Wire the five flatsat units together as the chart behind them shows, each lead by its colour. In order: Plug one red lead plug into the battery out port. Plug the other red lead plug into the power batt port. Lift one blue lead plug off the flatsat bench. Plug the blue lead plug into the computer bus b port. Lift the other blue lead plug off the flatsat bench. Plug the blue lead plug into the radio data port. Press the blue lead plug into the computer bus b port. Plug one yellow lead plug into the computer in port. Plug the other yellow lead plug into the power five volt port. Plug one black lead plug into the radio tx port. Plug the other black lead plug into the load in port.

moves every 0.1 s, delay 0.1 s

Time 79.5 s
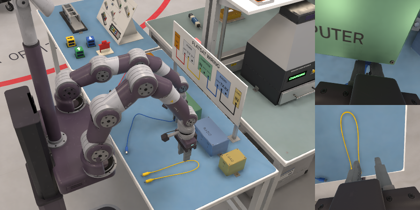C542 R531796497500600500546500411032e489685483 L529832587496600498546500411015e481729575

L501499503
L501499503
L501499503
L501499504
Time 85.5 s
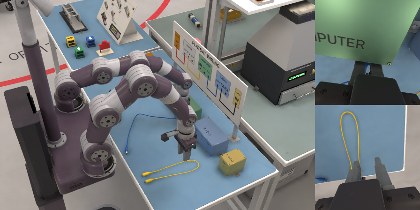C542 R531796497500600500546500411032e489685483 L530829588490599495547500412015e481733576

hold
hold
hold
L499501500
L498501499
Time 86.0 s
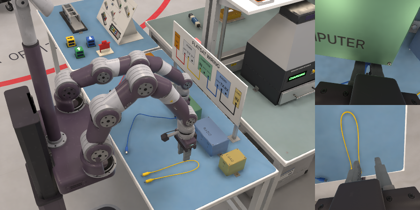C542 R531796497500600500546500411032e489685483 L530829588490599495547500412015e481733576

L496500499
L496500498
L495500498
hold
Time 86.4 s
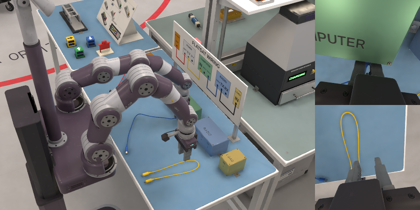C542 R532796498500600500546500411032e489685483 L530829588491599496547500412015e481731576

hold
L498499499500500500500
hold
hold
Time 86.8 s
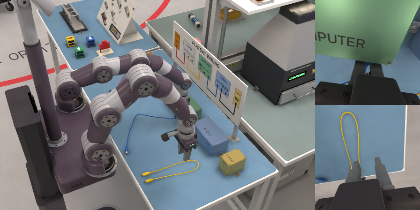C542 R531796498500600500546500411032e489684483 L530829588492600496547500412015e481730576

hold
L499499500500500500500
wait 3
L499499500500500500517
hold
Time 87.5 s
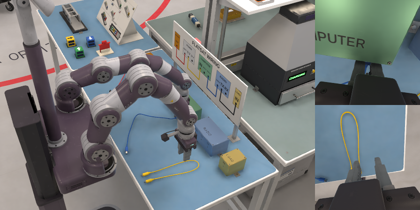C542 R531796497500600500546500411032e489685483 L530829588492600496547500412015e481731576

hold
hold
hold
L497499499
L496498498499500501500
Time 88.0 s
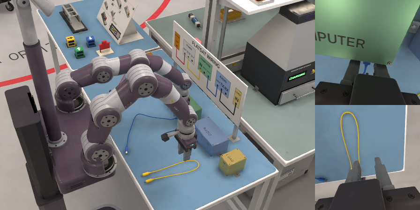C542 R531796498500600500546500411032e489685483 L530829588492600496547500412032e481731576

L494493497
L492485497
L486475493
L478467488
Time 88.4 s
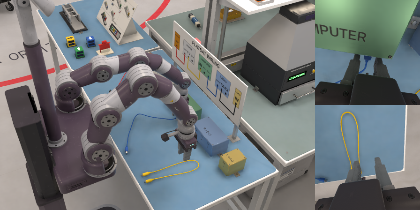C542 R531796498500600500546500411032e489685483 L529826587491599495547500412032e480727576

L469463483500500501500
L462462479
L459464478
L460467479
